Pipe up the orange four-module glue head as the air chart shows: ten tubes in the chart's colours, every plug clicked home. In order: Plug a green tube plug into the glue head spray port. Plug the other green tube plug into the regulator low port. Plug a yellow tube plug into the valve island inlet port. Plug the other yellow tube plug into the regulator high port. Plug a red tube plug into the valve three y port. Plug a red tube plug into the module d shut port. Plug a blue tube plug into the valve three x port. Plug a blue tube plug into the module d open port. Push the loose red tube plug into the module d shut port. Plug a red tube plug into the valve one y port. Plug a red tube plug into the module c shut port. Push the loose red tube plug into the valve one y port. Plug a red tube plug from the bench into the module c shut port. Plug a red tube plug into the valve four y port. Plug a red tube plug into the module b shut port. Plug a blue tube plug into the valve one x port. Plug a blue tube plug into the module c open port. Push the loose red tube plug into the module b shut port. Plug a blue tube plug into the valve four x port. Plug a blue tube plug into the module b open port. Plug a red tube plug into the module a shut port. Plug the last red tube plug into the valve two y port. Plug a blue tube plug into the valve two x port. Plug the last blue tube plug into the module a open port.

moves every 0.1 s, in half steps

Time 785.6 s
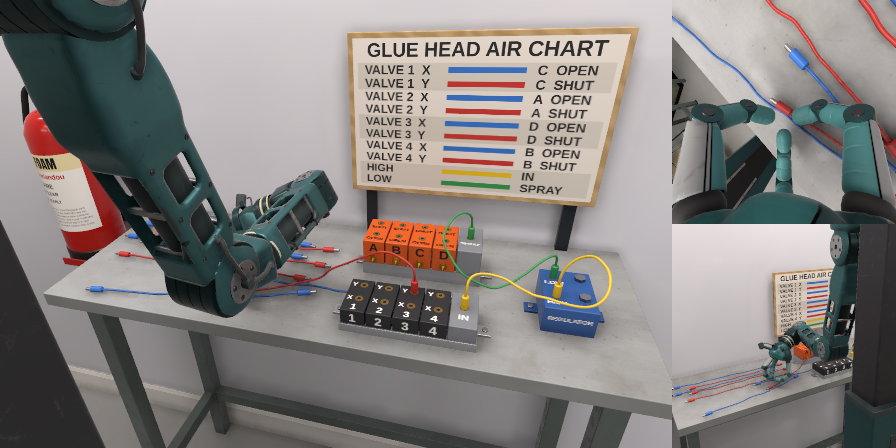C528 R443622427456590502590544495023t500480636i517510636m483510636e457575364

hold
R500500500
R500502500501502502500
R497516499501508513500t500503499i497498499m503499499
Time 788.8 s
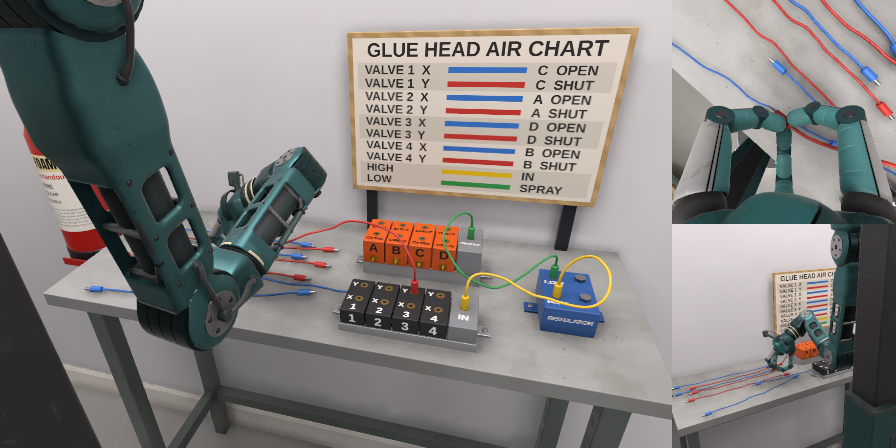C528 R450610429477593530597525496007t500493631i512507636m487507636e453577353

R595444519516514456500
R602456520512516460500
R605466519505516465500
R607472518502516469500
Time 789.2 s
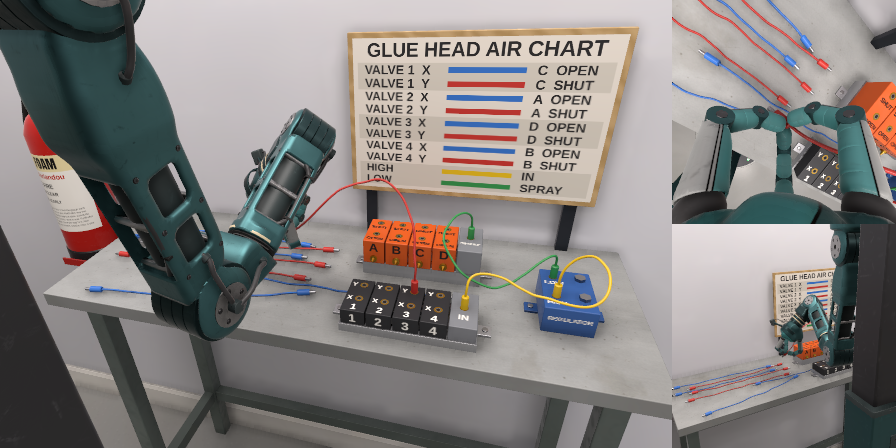C528 R472601433507593537599499486007t500493631i512507636m487507636e456577356

R608478520500516470500
R609484522498516470500
R611488521495516472500
R611492521494514474500
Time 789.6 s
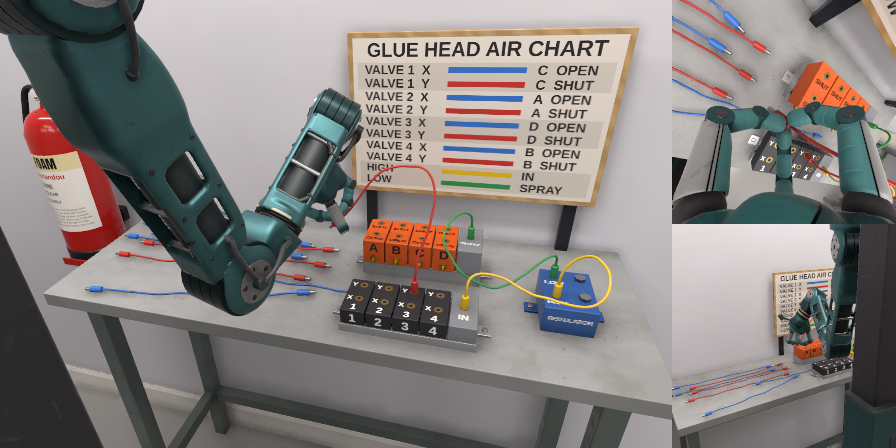C528 R496598437529590534595479475007t500493631i512507636m487507636e462574364

R611494521492512475500
R611496523490512476500
R611500523487512475500
R611504523484512476500
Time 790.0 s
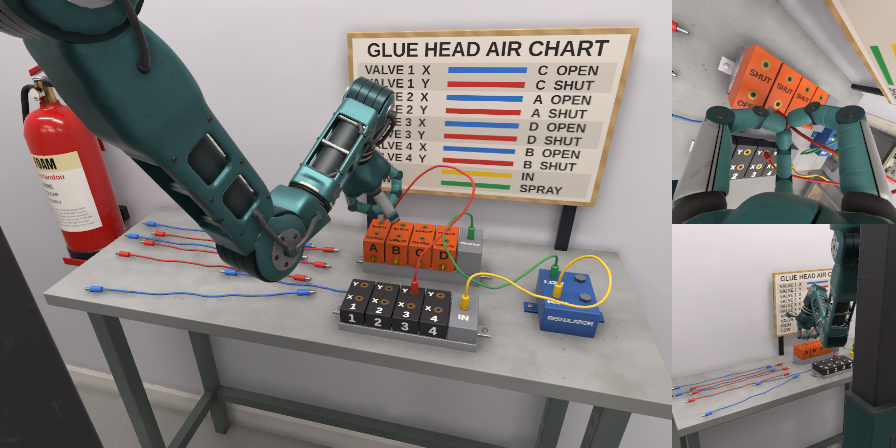C528 R520597441546586523587461470007t500493631i512507636m487507636e471569373

R611508523479510476500
R610510524475508478500
R602516522468504476500
R589520521462500477500
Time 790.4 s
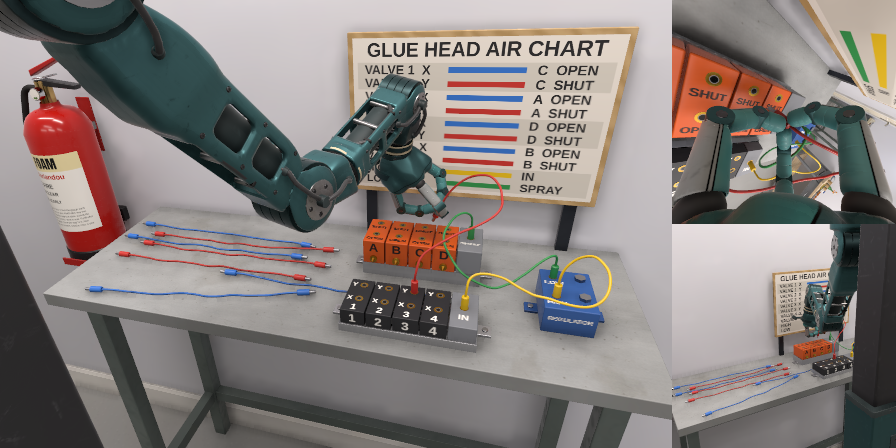C528 R543600445560580504578442476007t500493631i512507636m487507636e481559385

R556518515466498486500
R525512509475498493500
R505506502487498499500
R500502500496498500500
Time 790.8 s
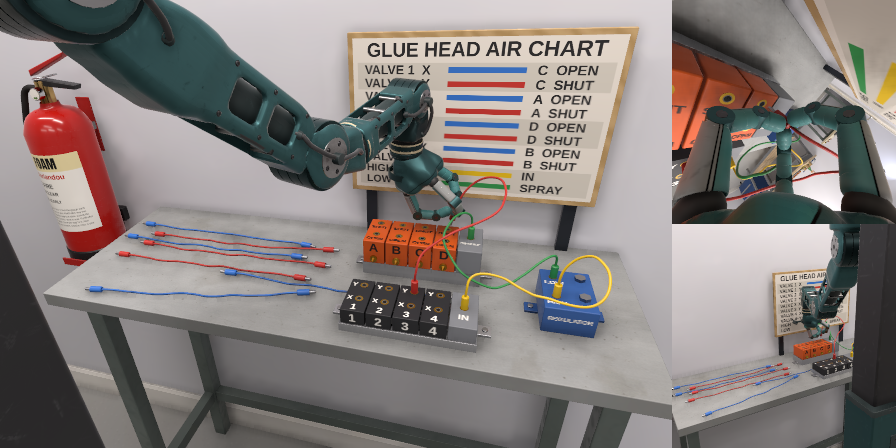C528 R549602446564576492575436487007t500493631i512507636m487507636e486549395

R499500498
hold
hold
hold
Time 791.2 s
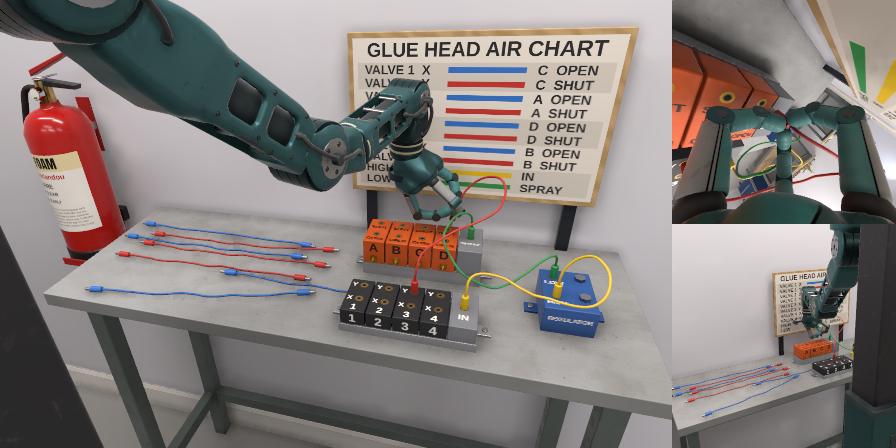C528 R549602446564576493575435487007t500493631i512507636m487507636e486549395

hold
R494508500503502501500
R489514500504504500500
R493514499
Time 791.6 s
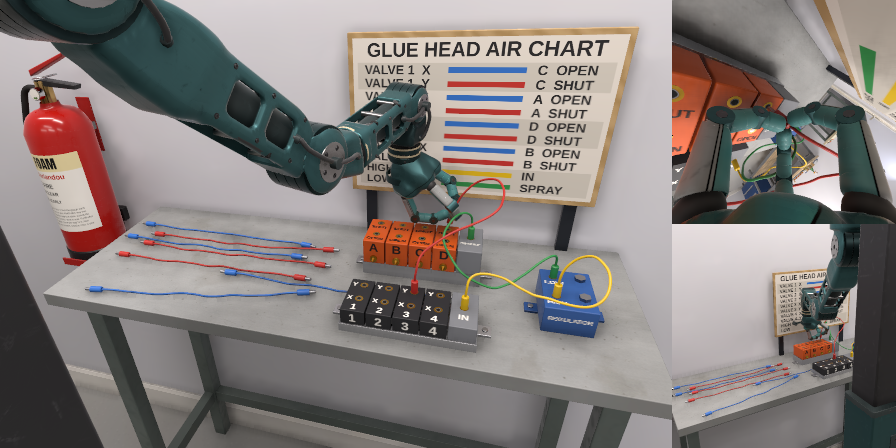C528 R547604446564577493575436484007t500493631i512507636m487507636e485550394

R501508497
R505506496
R504506494
R504506494
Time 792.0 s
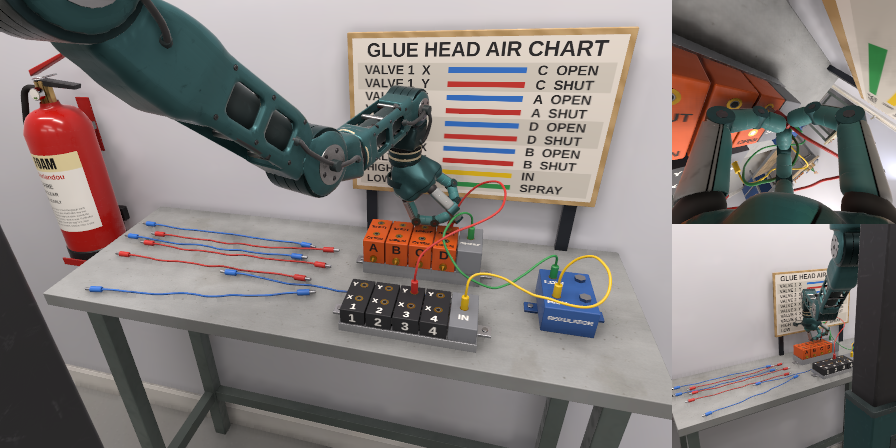C528 R548605445564576493575436484006t500493631i512507636m488507636e485551393

hold
R501504497
hold
R498506501
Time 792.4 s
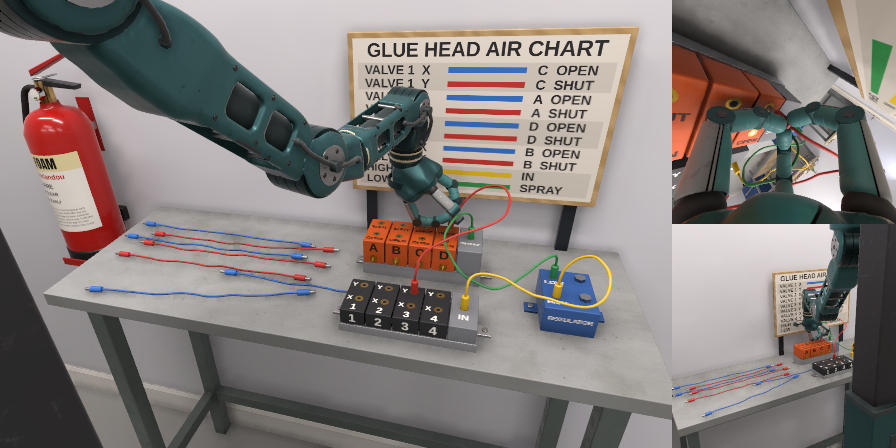C528 R548605445564576493575436484006t500493630i511507636m488507636e485551393

R494504502
R490504502500500504500
R488504503499500509500t500501501i490494492m511494492
R488506503500500511500t500501501
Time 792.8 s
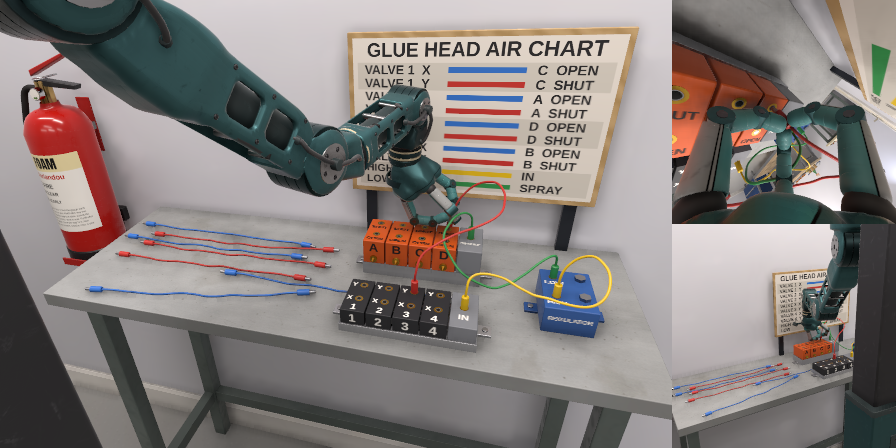C528 R547605446561579493577438484006t500493631i512507636m488507636e485550394

R490506502501500513500
R493506503501500513500
R493506503501500513500
hold
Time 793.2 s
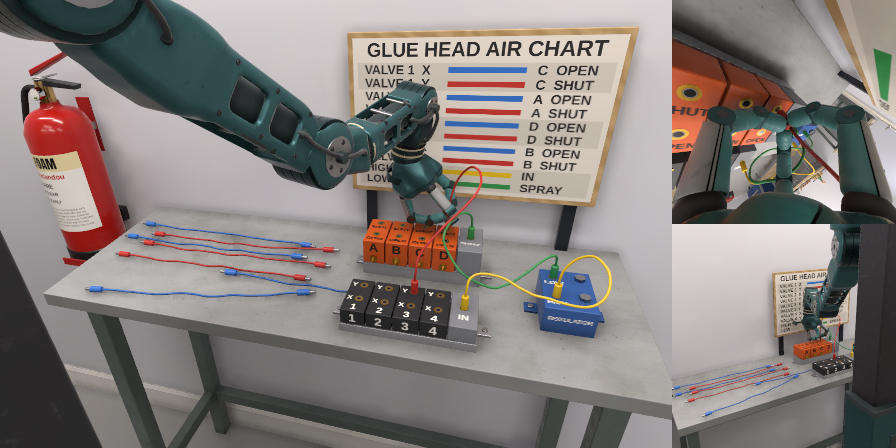C528 R545605446555583494582445483006t500493632i512507636m487507636e487548394

hold
R496504502501500502500
hold
hold
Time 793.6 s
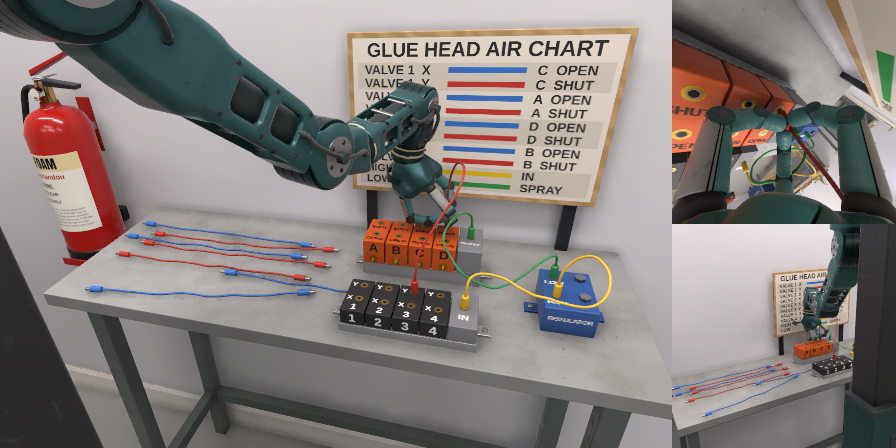C528 R545606446555584494582445483006t500493632i512507636m488507636e488548394

R498502501
hold
Rt500502499
R500504500503502507500t500505497i485491488m515491488
R503506501507506517500t500506496i484491487m516490487
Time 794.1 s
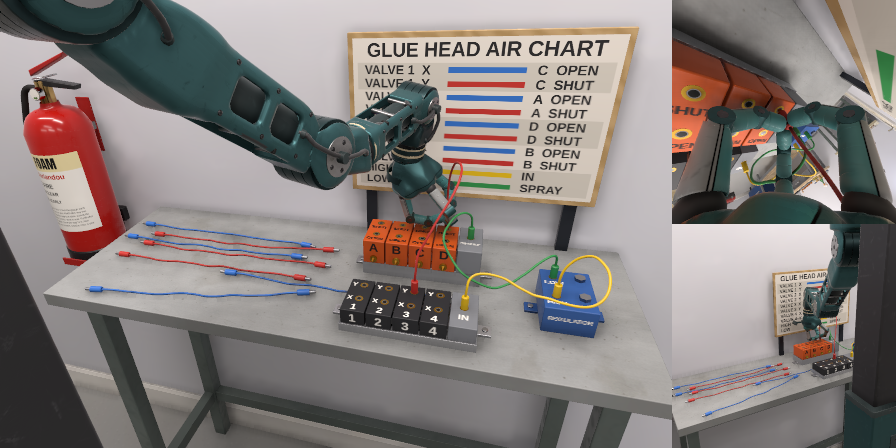C528 R545606446553584494583447482006t500493632i512507636m487507636e488548394

R503506501506508524500
R501508502504504524500
R499508503502502525500t500503498i492495494m508495494
R496506502502500525500t500499500i499500500m501500500
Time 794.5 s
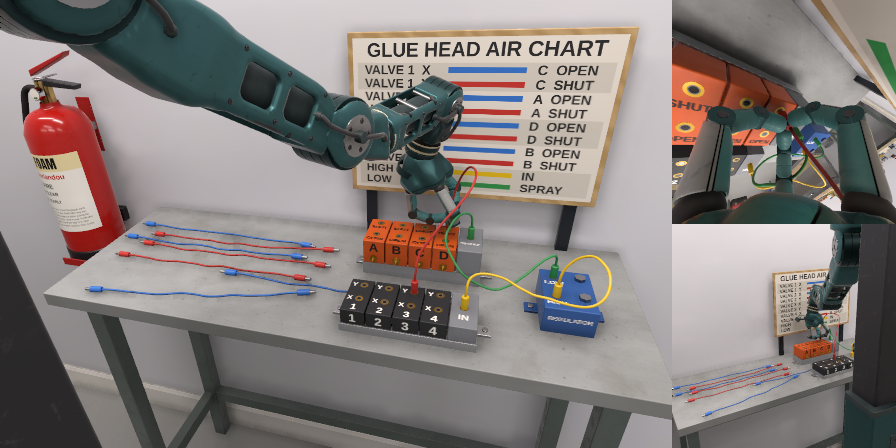C528 R545606446539592495589461477006t500494631i512507636m487507636e495541396

R496504502506506524500i501500500m499500500
R500502500511516517500t500497501i502501500m499501500
R504498498514522514500t500497501i502501500m498501500
R505496496516526513500t500496501i503502500m497502500
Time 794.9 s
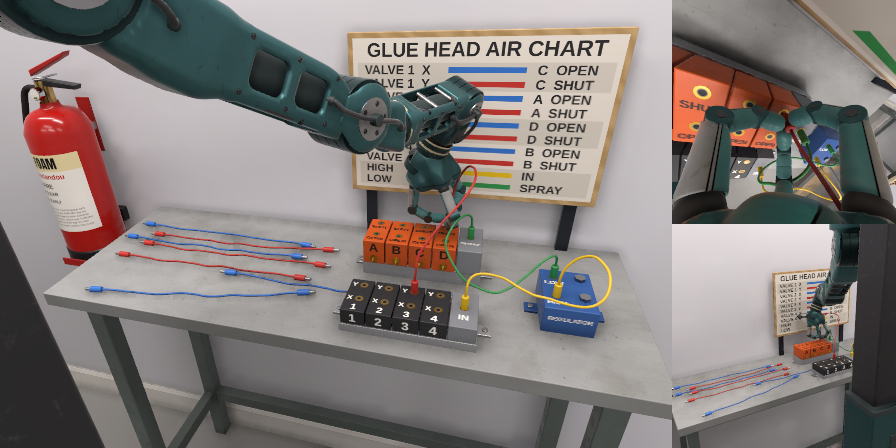C528 R545607446526596499591475467010t500491632i513508637m486508637e500537395

R506492498515526511500t500493502i504502500m496502500
R504494498514526512500t500493503m498501500
R504496498514526512500t500494503i501501500
R506496500515526511500t500496502
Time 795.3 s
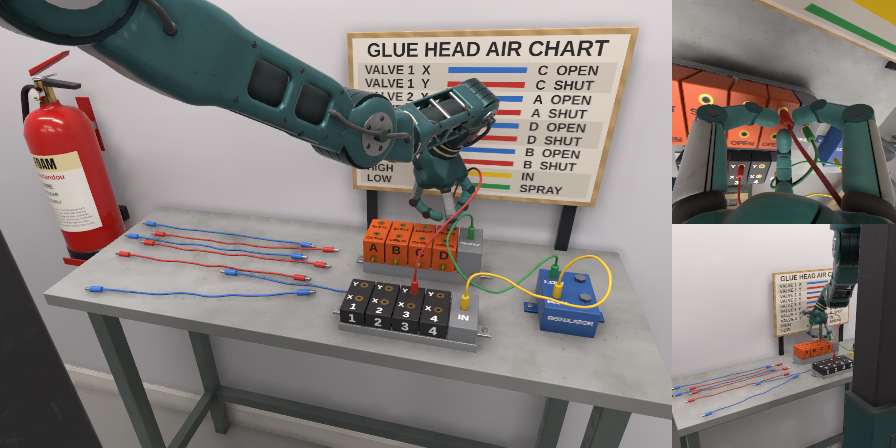C528 R546605446519598505585486448020t500484635i517510637m483510637e501540390

R504498498511520511500
hold
hold
Rt500500501
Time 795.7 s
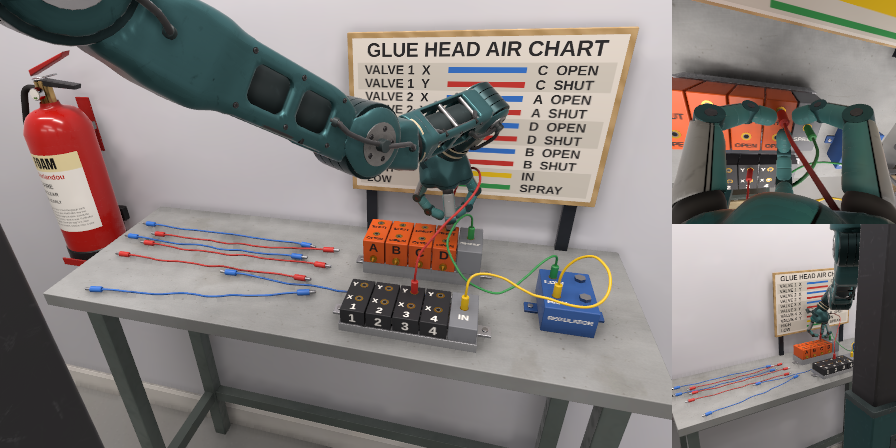C528 R546605446515599508580493440021t500482636i516510637m483510637e501542388

R498500501t500505501i496497500m504497500
hold
Rt500505500i495497500m505497500
Rt500505500i495497500m505497500
